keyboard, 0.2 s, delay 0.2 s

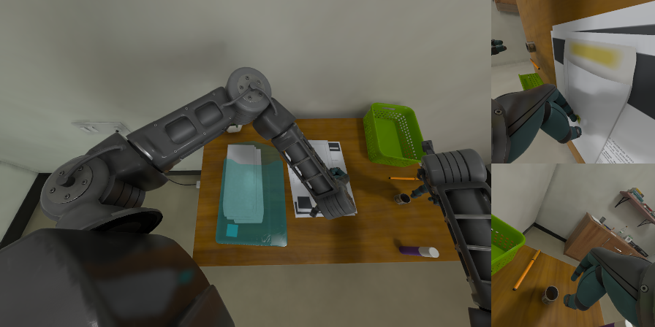R 549 499 119, 9 100 -3, 97 -9 -24, 18, tips 14 24 124, 15 70 126, 6 44 74, -10 40 66. L 297 583 242, -17 51 84, -94 -34 1, 4, tips 15 -32 124, 16 -59 125, 6 -43 74, -10 -40 66. Base. Camera 598, 0 91 42, 100 0 0

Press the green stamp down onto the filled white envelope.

L> r3 z3 index 0 -1 0
